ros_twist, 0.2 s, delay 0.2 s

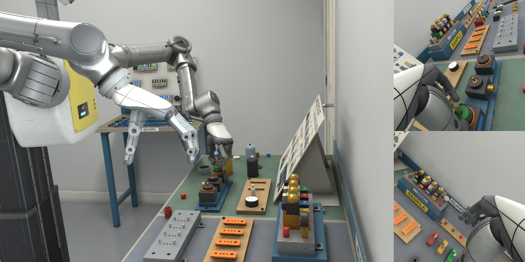R 423 -448 306, 0 0 -100, 100 0 0, 104, tips 9 -10 133, 25 112 135, 7 113 135, -11 113 131. L 502 140 80, -10 -9 -99, -53 85 -3, 20, tips 15 -25 123, 17 -76 124, 7 -47 75, -11 -44 67. Base. Camera 570 -1200 535, -9 97 -24, 99 8 -8

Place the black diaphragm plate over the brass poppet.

right_twist: {linear: {x: 0.000, y: 0.000, z: 0.000}, angular: {x: 0.00, y: 0.00, z: 0.00}}
right_gripper: {position: 0.104}
right_thumb: {thumb_x: 0.000, thumb_y: 0.000, thumb_z: 0.000}
right_index: {index_x: 0.000, index_y: 0.000, index_z: 0.000}
right_middle: {middle_x: 0.000, middle_y: 0.000, middle_z: 0.000}
right_ring: {ring_x: 0.000, ring_y: 0.000, ring_z: 0.000}
left_twist: {linear: {x: -0.001, y: 0.001, z: 0.093}, angular: {x: 0.00, y: 0.01, z: -0.01}}
left_gripper: {position: 0.021}
left_thumb: {thumb_x: 0.000, thumb_y: 0.000, thumb_z: 0.000}
left_index: {index_x: 0.000, index_y: 0.000, index_z: 0.000}
left_middle: {middle_x: 0.000, middle_y: 0.000, middle_z: 0.000}
left_ring: {ring_x: 0.000, ring_y: 0.000, ring_z: 0.000}
cmd_vel: {linear: {x: 0.000, y: 0.000}, angular: {z: 0.00}}
